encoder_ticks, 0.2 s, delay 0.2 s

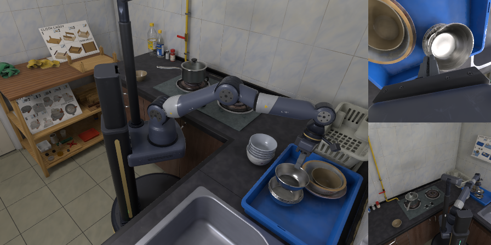R joints 42 64 21 -13 98 16, 506 -459 144, -19 -12 -97, -83 -50 22, 4. Torso joints 443. Base. Camera -116 -963 818, 23 77 -59, 96 -27 2
2521,2777,2291,1906,3165,2229,4,443,0,0,2048

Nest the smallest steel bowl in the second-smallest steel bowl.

2522,2779,2333,1906,3122,2238,0,443,0,0,2048
